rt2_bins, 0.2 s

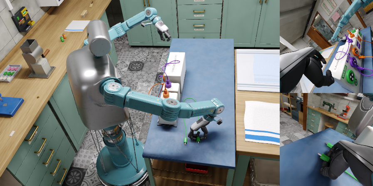R 418 -488 877, -15 -36 -92, -92 39 0, 7, tips 18 33 107, 17 66 108, 6 44 74. L 544 142 1131, 9 -33 -94, -24 91 -34, 14, tips 17 -27 107, 17 -68 107, 6 -44 74. Base. Camera -40 -1258 2158, 17 70 -69, 92 -36 -15

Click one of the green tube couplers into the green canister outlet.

0 128 128 128 128 128 128 252 129 133 125 130 121 125 128 128 126 128 128 128 128 128 128 217 128 128 128 128 128 128 128 128 128 128 128 128
